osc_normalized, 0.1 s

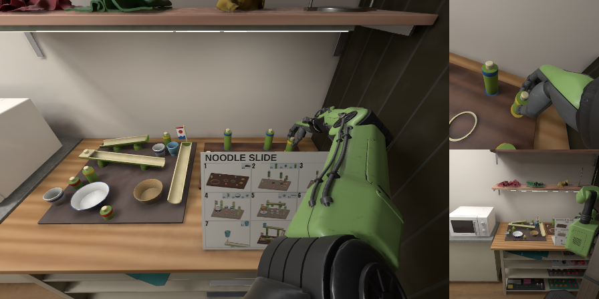R 328 -792 85, 25 19 -95, 62 -78 1, 28, tips 14 25 124, 23 67 125, 6 68 125, -11 43 56. Base. Head -49 39. Camera 106 -65 601, 51 -58 -63, -75 -66 0

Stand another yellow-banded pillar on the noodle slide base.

[0.001, 0.003, -0.023, -0.001, -0.002, -0.018, 0.72, 0.000, 0.000, 0.000, 0.000, 0.000, 0.000, 0.000, 0.000, 0.000, 0.000, 0.000, 0.000, 0.000, 0.000, 0.000, 0.000, 0.000]
